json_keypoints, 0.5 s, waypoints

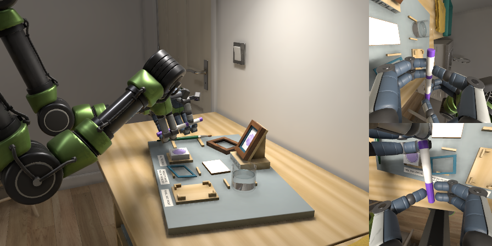R 490 90 984, 13 26 -96, 27 -94 -22, 12, tips 0 -15 127, 12 14 130, -12 15 129. L 571 97 1007, 26 -87 -42, -7 -45 89, 5, tips 0 10 126, 12 -12 130, -12 -12 131. Base. Camera 384 -812 1310, 17 94 -30, 98 -18 -2
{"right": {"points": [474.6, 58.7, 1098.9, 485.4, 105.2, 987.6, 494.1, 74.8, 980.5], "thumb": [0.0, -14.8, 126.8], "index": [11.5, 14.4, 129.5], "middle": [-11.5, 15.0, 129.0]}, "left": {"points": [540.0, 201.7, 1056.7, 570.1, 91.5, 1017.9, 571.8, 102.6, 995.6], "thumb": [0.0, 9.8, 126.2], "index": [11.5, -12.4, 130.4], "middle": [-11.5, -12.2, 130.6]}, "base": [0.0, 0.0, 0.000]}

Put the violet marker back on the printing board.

{"right": {"points": [476.0, 57.5, 1101.3, 484.5, 103.7, 989.6, 494.3, 72.3, 982.5], "thumb": [0.0, -14.7, 126.3], "index": [11.5, 15.0, 129.4], "middle": [-11.5, 15.6, 128.8]}, "left": {"points": [539.5, 202.1, 1057.0, 569.7, 92.9, 1016.1, 571.1, 101.8, 998.2], "thumb": [0.0, -8.1, 113.3], "index": [11.5, 5.7, 118.5], "middle": [-11.5, 5.1, 119.6]}, "base": [-0.2, -0.6, 0.000]}
